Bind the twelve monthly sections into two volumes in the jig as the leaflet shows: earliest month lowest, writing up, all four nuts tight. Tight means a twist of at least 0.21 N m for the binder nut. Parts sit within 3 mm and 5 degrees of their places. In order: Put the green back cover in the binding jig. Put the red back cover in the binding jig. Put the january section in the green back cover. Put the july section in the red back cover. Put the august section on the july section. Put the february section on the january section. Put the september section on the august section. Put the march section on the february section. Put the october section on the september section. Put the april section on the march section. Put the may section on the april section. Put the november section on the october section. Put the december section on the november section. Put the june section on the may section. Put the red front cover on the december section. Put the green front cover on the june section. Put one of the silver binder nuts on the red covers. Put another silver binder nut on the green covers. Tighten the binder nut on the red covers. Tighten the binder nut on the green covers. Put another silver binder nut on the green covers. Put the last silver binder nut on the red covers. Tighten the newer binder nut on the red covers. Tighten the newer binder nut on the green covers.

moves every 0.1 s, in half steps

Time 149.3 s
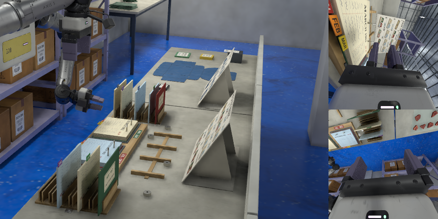C519 R445582592500600500481500402094e390559535 L444679772598521497521402496025e394605823

L598470505508476521500
L596472507510476521500
L592472507512476523500
L587472511512478523500
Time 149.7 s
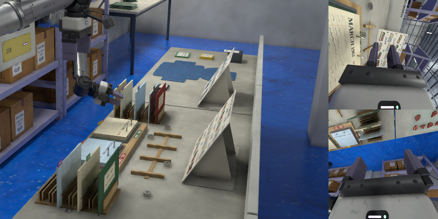C519 R445582592500600500481500402094e390559535 L464673774592535517537407494025e401601822

L583474514512482525500
L573478520510488529500
L564480525508492531500
L556480532506498533500
